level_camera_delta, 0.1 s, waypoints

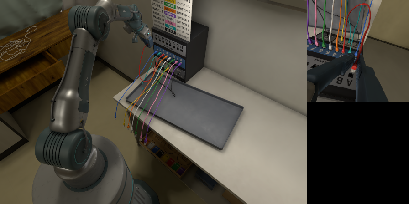R -90 690 1022, 26 92 28, -72 0 69, 10. Base. Camera 1681, -7 77 64, 100 9 0

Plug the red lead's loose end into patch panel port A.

R512501513502500504490 B500500500
